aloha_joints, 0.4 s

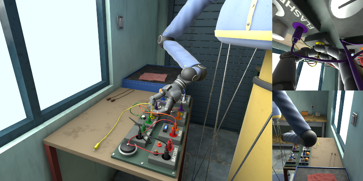R joints 29 48 -113 128 70 -49 -77, 441 -124 64, 72 23 -65, -41 90 -14, 0, tips 0 -10 159, 15 0 157, -15 17 162. Torso joints 929. Base. Camera 600 581 453, -10 -93 -36, -99 10 1
[0.503, 0.834, -1.971, 2.232, 1.215, -0.850, -1.341, 0.00, 0.000, -0.010, 0.159, 0.015, 0.000, 0.157, -0.015, 0.017, 0.162, 0.929, 0.000, 0.000, 0.000]

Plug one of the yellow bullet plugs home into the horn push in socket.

[0.500, 0.832, -1.971, 2.229, 1.217, -0.848, -1.343, 0.00, 0.000, 0.002, 0.151, 0.015, -0.004, 0.155, -0.015, 0.001, 0.154, 0.929, 0.000, 0.000, 0.000]
